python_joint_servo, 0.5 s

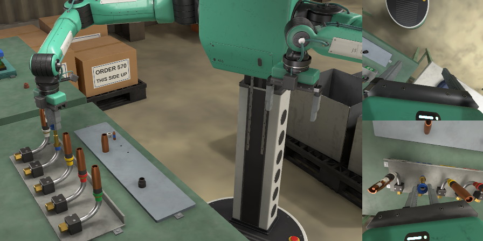R joints 81 65 -91 93 -95 80 -144, 591 -449 164, 0 0 -100, 13 99 0, 26. L joints 90 65 -76 130 99 -100 66, 426 281 331, 0 0 -100, 0 100 0, 110. Torso joints 737. Base. Camera 1501 606 884, -75 -47 -47, -52 85 -1
right.servo_j([1.406, 1.132, -1.589, 1.615, -1.651, 1.398, -2.516])
right.gripper.move(0.026)
left.servo_j([1.568, 1.138, -1.332, 2.275, 1.722, -1.751, 1.152])
left.gripper.move(0.110)
torso.move(0.737)
base.move(0.000, 0.000, 0.000)

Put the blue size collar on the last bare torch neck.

right.servo_j([1.390, 1.127, -1.593, 1.607, -1.658, 1.380, -2.517])
right.gripper.move(0.000)
